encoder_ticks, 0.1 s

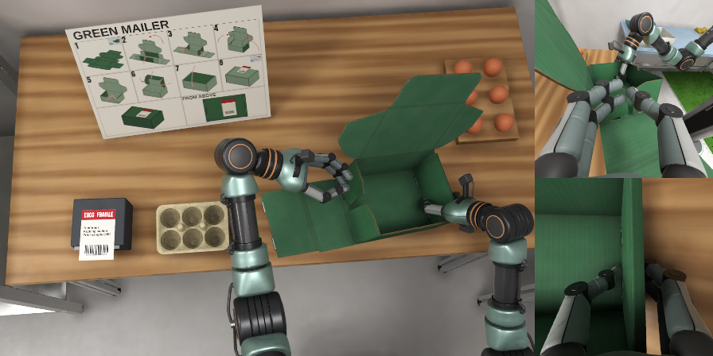R joints 19 0 103 22 -94 90, 592 -152 25, 43 37 -82, 19 -93 -31, 5, tips 0 -8 143, 12 14 146, -12 13 146. L joints 54 6 59 78 -112 22, 606 78 214, -19 -90 -38, -98 18 7, 1, tips 0 12 145, 12 -9 147, -12 -4 146. Torso joints 620. Base. Camera 296 260 1322, 29 -3 -96, -9 -100 0
2268,2051,3218,2298,981,3074,5,0,-8,143,12,14,146,-12,13,146,2665,2115,2721,2932,774,2295,1,0,12,145,12,-9,147,-12,-4,146,620,0,0,2048

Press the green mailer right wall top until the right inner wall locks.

2267,2024,3226,2240,973,3050,0,0,1,139,12,6,144,-12,6,144,2665,2115,2721,2932,774,2294,0,0,7,145,12,-4,147,-12,-4,147,620,0,0,2048
